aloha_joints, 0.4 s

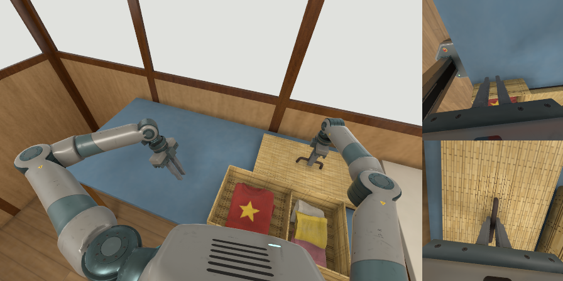R joints 85 15 -95 34 -88 82 -71, 827 -241 851, 2 0 -100, -100 0 -2, 14. L joints 77 77 -77 125 105 -74 -43, 450 317 940, 0 -42 -91, 100 2 -1, 19. Torso joints 673. Base. Camera 58 22 1658, 64 25 -72, 37 -93 1
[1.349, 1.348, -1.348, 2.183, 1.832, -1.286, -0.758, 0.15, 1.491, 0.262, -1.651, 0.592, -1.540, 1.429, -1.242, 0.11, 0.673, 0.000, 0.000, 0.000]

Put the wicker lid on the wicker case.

[1.353, 1.349, -1.337, 2.185, 1.840, -1.297, -0.754, 0.15, 1.544, 0.289, -1.646, 0.655, -1.532, 1.478, -1.207, 0.00, 0.668, 0.000, 0.000, 0.000]
